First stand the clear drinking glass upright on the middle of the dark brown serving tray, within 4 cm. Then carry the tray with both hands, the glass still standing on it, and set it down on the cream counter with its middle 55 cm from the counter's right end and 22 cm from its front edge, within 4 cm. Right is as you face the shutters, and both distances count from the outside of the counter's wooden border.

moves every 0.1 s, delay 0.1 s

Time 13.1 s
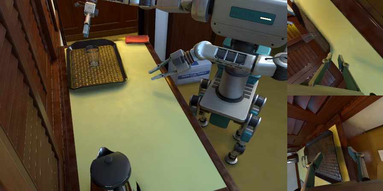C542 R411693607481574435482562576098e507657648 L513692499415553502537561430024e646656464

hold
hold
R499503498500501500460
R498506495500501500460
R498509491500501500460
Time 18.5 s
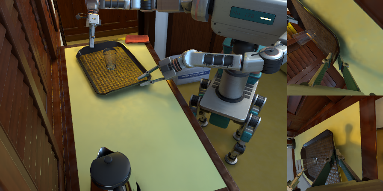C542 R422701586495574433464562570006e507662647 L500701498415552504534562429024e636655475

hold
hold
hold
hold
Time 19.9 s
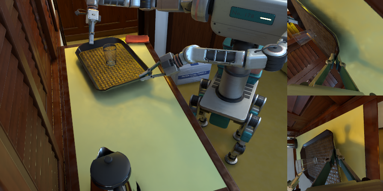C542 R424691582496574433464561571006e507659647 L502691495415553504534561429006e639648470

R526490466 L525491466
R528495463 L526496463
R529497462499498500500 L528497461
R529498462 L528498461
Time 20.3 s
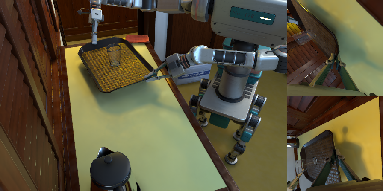C542 R431689572495574433465561571006e509664649 L509689485415553505534562429006e648646461

R529498461 L528499461
R529499461 L528500461
R529499461 L528500461
R529499462 L528500461
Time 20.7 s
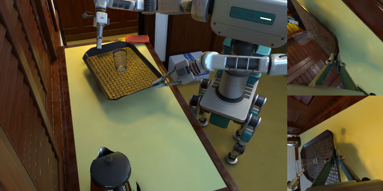C542 R440689559495574433464561570006e510667648 L518689472415553505534562429006e658645453

R529499462 L528500461
R529500462 L527501461
R527504464 L526505463
R525509468 L523510466
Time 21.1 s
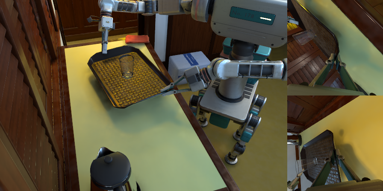C542 R449689546495574433464561570006e509668646 L527689459415553505534562429006e667645448

R520516475e499507493 L518517474
R515521483 L513523481
R509523490 L507525489
R505523495 L503524494
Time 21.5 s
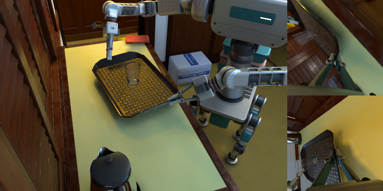C542 R455694538495574433464561570006e509671645 L533694450415553505534562429006e672649446

R502519499 L501520498
R501515500 L499515499
R501509501 L499509500
L499505500
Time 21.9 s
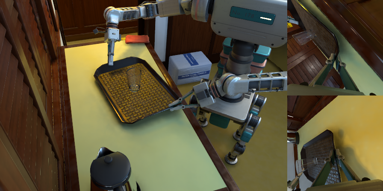C542 R455701537495574433464562570006e510673644 L534701449415553505534562429006e672652446

hold
hold
hold
R501502501501499499521 L499501500500499500520
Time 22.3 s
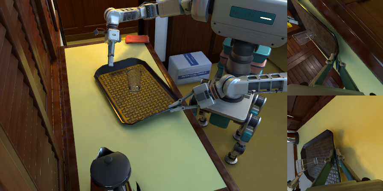C542 R455701537495574432464562570006e510673644 L534701449415552505534562429006e672652446

hold
hold
hold
R499500501 L500501500
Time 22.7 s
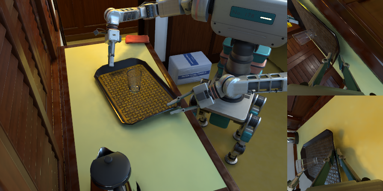C542 R456701537496574433464562570027e510673644 L533701449415552504534562429027e672653446

hold
hold
R497494504 L504495498
R495487509 L510488495
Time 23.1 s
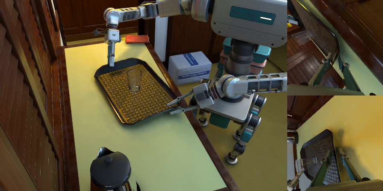C542 R456701537496574433464561570027e510673644 L533701450415552504535562429027e672652446

R493476513 L515478492
R493468515 L517469491
R493461512 L515463492
R495459509 L511460494
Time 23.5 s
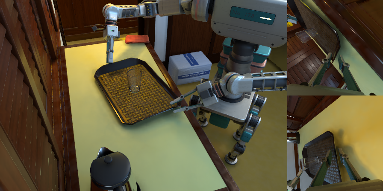C542 R453694541496574433464562570027e509669646 L538694447415552504535562429027e678647443

R497461505 L507462497
R498466504 L504467499
R498477502 L502477499
hold
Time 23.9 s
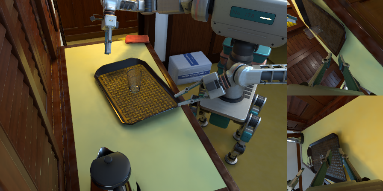C542 R452681543496574433464561570027e507664645 L540682446415552504535562429027e680641442

hold
R500499500
hold
hold
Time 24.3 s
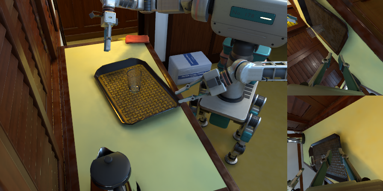C542 R452679543496574433464561570027e507663645 L540680446415552504535562429027e680640442

hold
hold
hold
hold
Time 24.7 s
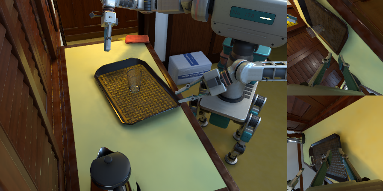C542 R452679543496574433464561570027e507663645 L540680446415552504535562429027e680640442

hold
hold
hold
hold
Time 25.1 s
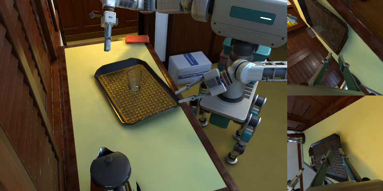C542 R452679543496574433464561570027e507663645 L540680446415552504535562429027e680640442

done
